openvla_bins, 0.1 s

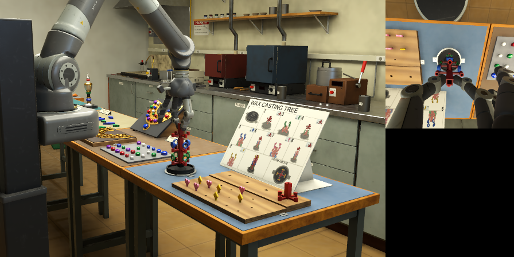R -46 -18 1723, -1 98 20, -55 -17 82, 12, tips 0 -19 176, 30 106 170, 0 16 178, -30 105 171. Base. Camera 480, 1 -98 -19

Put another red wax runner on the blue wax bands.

128 130 128 128 128 128 0 128 128 128 128 128 128 128 128 128 128 128 128 128 128 128
